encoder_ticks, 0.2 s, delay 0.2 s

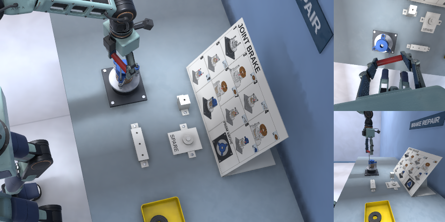R joints -54 22 -45 104 17 61 159, 466 137 1037, 1 0 -100, 41 -91 0, 78. Torso joints 354. Base. Camera 278 -641 2384, 19 39 -90, 96 -25 9
1434,2294,1537,3228,2243,2745,3854,78,354,0,0,2048

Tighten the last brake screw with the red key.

1429,2291,1532,3226,2242,2750,3879,68,354,0,0,2048
